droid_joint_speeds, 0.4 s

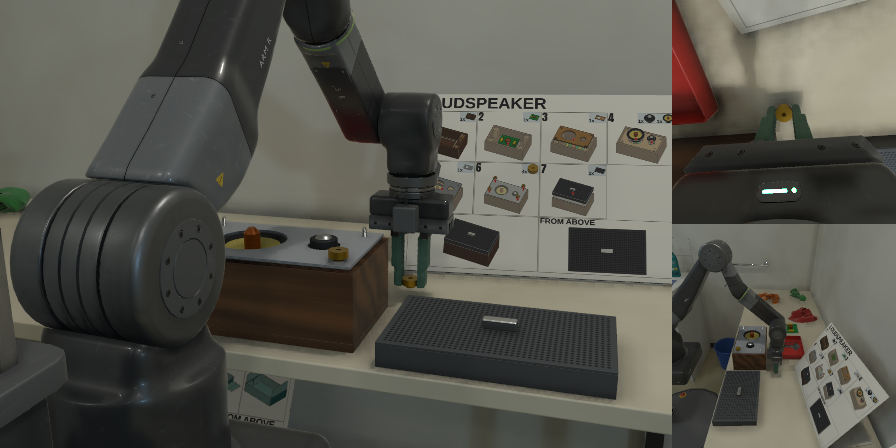R joints 3 50 80 0 50 -3, 597 -95 29, 0 0 -100, 0 -100 0, 22. Torso joints 411. Base. Camera -392 -328 381, 91 32 -26, 32 -95 -1

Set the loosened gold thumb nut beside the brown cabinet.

[0.00, 0.05, 0.02, -0.02, -0.08, 0.02, 0.68, 0.000, 0.000, 0.000, 0.000]
